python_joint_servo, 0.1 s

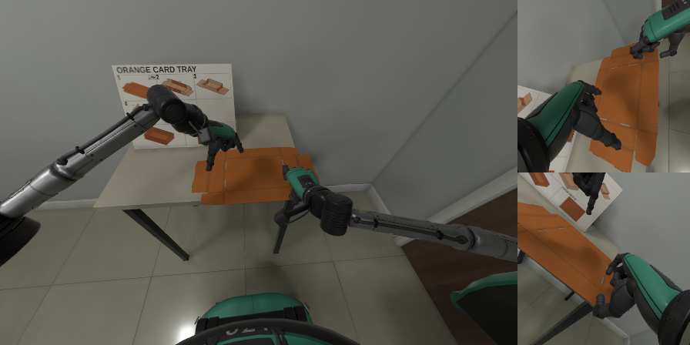R joints 40 64 -70 135 -8 -61 79, 443 -139 43, 38 4 -92, 91 15 38, 28, tips 16 17 106, 16 76 108, 6 44 74, -10 41 66, -21 39 60. L joints 65 38 -58 104 65 -72 3, 511 45 124, -1 4 -100, -60 80 4, 72, tips 15 12 123, 15 -106 124, 6 -43 75, -10 -40 66, -21 -39 60. Torso joints 243. Camera 137 -9 491, 64 -8 -76, -10 -99 1
right.servo_j([0.695, 1.120, -1.214, 2.360, -0.133, -1.072, 1.370])
right.gripper.move(0.028)
right.move_thumb(0.016, 0.017, 0.106)
right.move_index(0.016, 0.076, 0.108)
right.move_middle(0.006, 0.044, 0.074)
right.move_ring(-0.010, 0.041, 0.066)
right.move_little(-0.021, 0.039, 0.060)
left.servo_j([1.136, 0.656, -1.004, 1.821, 1.136, -1.250, 0.054])
left.gripper.move(0.072)
left.move_thumb(0.015, 0.012, 0.123)
left.move_index(0.015, -0.106, 0.124)
left.move_middle(0.006, -0.043, 0.075)
left.move_ring(-0.010, -0.040, 0.066)
left.move_little(-0.021, -0.039, 0.060)
torso.move(0.243)

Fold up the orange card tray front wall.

right.servo_j([0.684, 1.098, -1.222, 2.345, -0.156, -1.076, 1.375])
right.move_thumb(0.016, 0.018, 0.106)
right.move_middle(0.007, 0.044, 0.074)
left.servo_j([1.146, 0.554, -1.034, 1.658, 1.209, -1.211, -0.179])
left.move_index(0.016, -0.106, 0.124)
left.move_little(-0.021, -0.039, 0.059)
